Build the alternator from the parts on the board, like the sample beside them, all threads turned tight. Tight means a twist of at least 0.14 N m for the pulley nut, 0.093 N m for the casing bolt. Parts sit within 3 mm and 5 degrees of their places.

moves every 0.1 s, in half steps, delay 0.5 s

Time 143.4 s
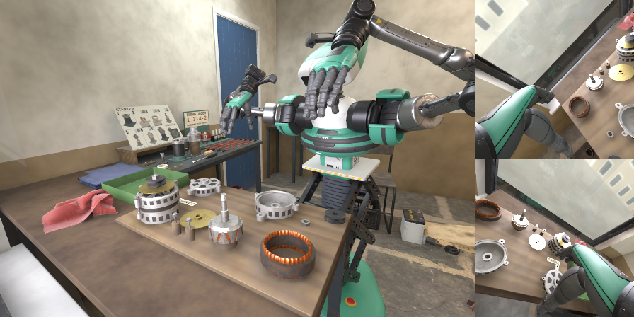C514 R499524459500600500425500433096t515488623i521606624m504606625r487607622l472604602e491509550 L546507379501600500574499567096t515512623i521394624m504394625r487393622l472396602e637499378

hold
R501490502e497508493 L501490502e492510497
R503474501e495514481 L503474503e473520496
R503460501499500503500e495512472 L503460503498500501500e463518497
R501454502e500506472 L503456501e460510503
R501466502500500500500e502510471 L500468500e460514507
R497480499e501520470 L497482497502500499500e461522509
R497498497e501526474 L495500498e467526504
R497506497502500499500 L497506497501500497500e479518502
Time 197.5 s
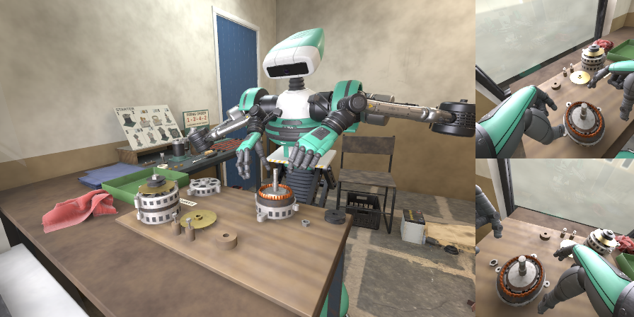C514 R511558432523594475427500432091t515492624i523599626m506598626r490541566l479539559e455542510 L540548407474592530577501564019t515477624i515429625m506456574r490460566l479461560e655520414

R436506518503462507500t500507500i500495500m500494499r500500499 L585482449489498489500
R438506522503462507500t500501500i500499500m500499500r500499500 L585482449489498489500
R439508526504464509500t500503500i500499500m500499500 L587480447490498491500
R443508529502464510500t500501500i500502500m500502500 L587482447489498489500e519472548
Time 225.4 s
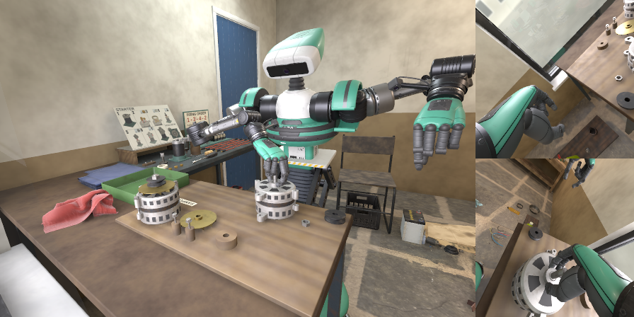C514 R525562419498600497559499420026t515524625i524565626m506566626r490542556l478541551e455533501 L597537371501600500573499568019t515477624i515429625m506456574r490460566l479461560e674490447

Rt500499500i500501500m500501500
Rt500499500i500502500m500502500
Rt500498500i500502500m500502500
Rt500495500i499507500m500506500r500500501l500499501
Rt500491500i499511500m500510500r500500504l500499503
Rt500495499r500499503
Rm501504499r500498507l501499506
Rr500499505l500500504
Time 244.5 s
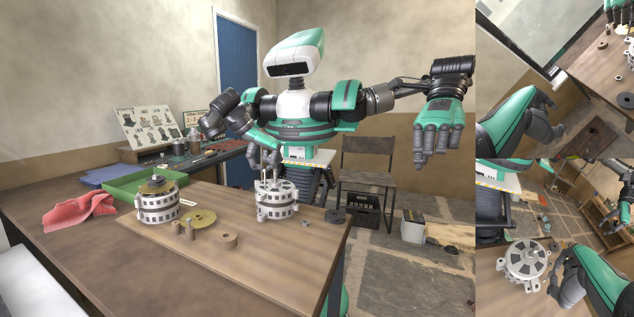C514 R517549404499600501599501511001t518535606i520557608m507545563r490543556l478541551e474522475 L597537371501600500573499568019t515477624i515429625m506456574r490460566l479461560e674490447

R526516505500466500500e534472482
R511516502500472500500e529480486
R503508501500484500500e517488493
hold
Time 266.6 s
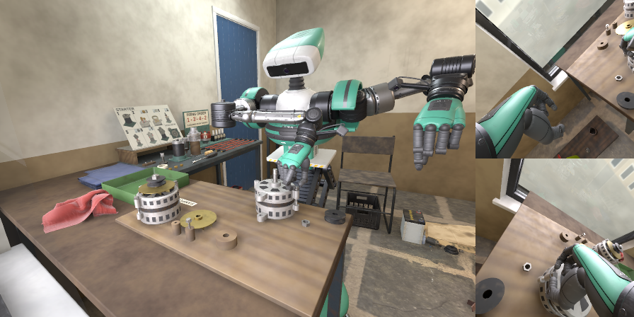C514 R538565407501600501420501440008t518531606i518564608m506544571r490541562l479539557e485512467 L597537371501600500573499568019t515477624i515429625m506456574r490460566l479461560e674490447

R501498502499388498500r500499501e433498554
R502498499497390499500
R501498497497394499500e463502536
R501498497499400496500e479500523
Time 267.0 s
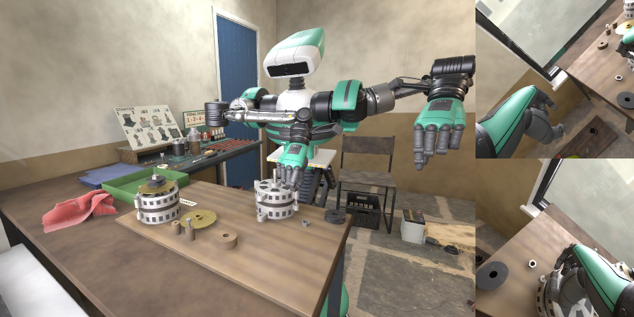C514 R538565407500600502451502413007t518531606i518563608m506543574r490541564l479539559e478511470 L598537371501600500573499568019t515477624i515429625m506456574r490460566l479461560e674490447

R499498498499404496500
R499498498497406497500
R501500497497404499500
R501500497500398500500
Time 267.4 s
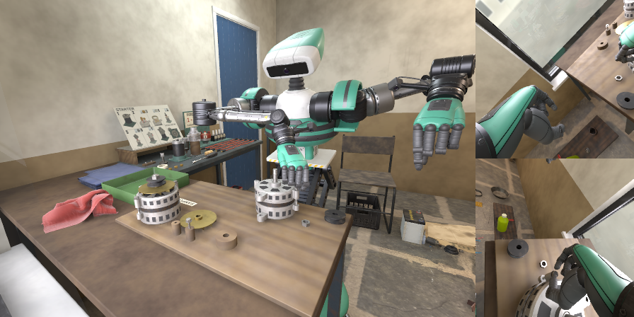C514 R538565407497600502527503404007t518531606i518563608m506544574r490540566l479539560e465510480 L597537371501600500573499568019t515477624i515429625m506456574r490460566l479461560e674490447

R501500497500392500500
R502500499497388499500e571516444
R503500501497388499500
R501498502498388501500e596482439
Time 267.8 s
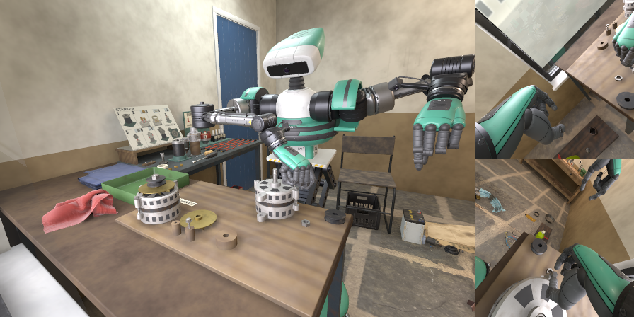C514 R538565407497600500582502442007t518531606i518563608m506544574r490540566l479539560e463513483 L597537371501600500573499568019t515477624i515429625m506456574r490460566l479461560e674490447

R501500502500408500500
R500498500501450502500
R500500500499484503500
hold
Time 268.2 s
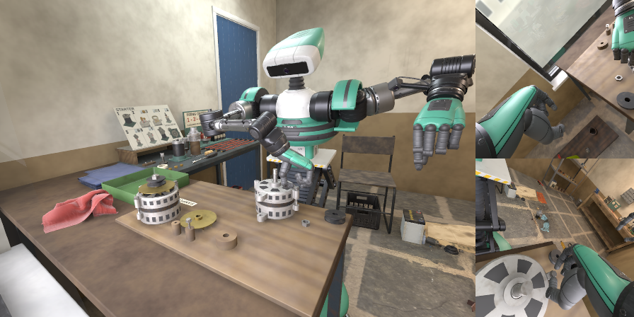C514 R539565407499600499599502515007t518531606i518563608m506544574r490540566l479539560e474520474 L597537371501600500573499568019t515477624i515429625m506456574r490460566l479461560e674490447

R498500501
R498500501t500505500i500495500
R498502501503500501500
R498502501i500495500
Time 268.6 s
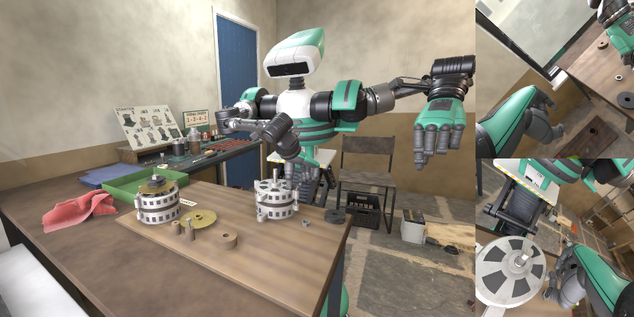C514 R539565407500600499579501562007t518531606i518563608m506544574r490540566l479539560e489518465 L598537371501600500573499568019t515477624i515429625m506456574r490460566l479461560e674490447

R498502501t500502500
Rt500499499i500497498
Rt500501498i501496497m500500499r500501499l500500499
R498500501500520500500t500503498i501494497m500500498r500501498l500500498
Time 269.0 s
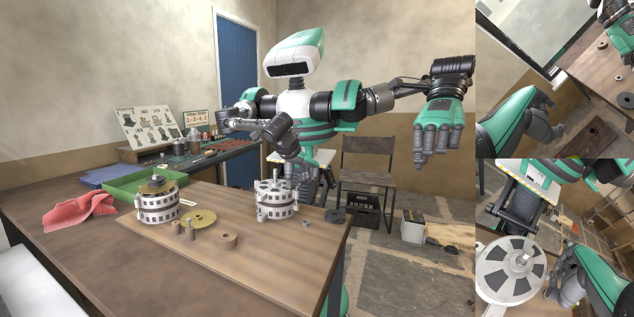C514 R539565407499600498578502562004t517533606i518560608m506544574r490540566l479539560e489517465 L597537371501600500573499568019t515477624i515429625m506456574r490460566l479461560e674490447

R497500499500562500500i501493497m500500497r500500497l501500497
R496500500500596500500t501504498m500500497r499500497
R496500500500610500500t501505498i502493497l500501498
R496500500501612497500t501506498i502492496m500500498
R496500501501612497500t501506497m500500498r500501499l500501499
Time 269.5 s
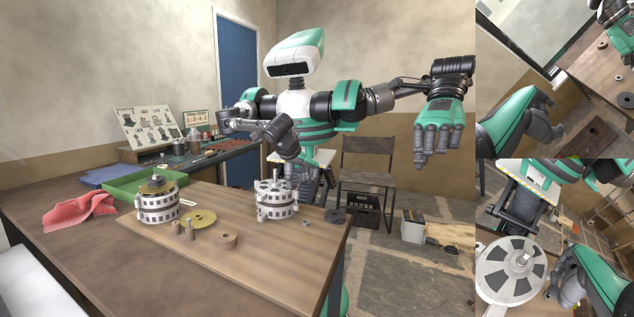C514 R539565407499600499579501562001t517535605i518558608m506543573r490540565l478539559e490517465 L598537371501600500573499568019t515477624i515429625m506456574r490460566l479461560e674490447

R497500503502612499500t501507497i501491495r500501498l501500499
R498500505502610499500i501490495m500500498l501500498
R498500505500610500500t501508496i501490494r500500498l500500498
R498500507500610500500t501509496i502489494m500501498r500501498
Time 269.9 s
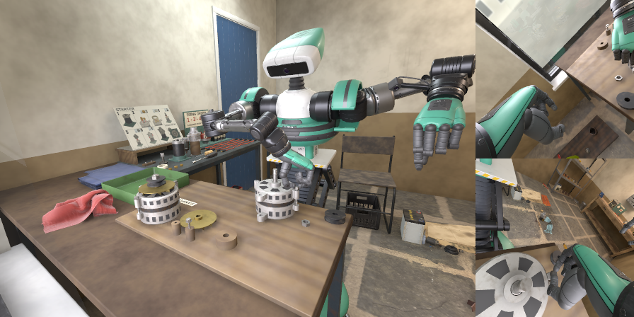C514 R539565407498600500600502501001t518535606i519558608m506544570r490541562l479540556e475520473 L597537371501600500573499568019t515477624i515429625m506456574r490460566l479461560e674490447

R500500504500610500500t501509495i502488493m500501498l500501499
R500500504500610500500t501510495m500501498r500501498l500501498
R501502504500612500500i501487492m500500498
R500502504501612502500i502487493m500500498r500501498
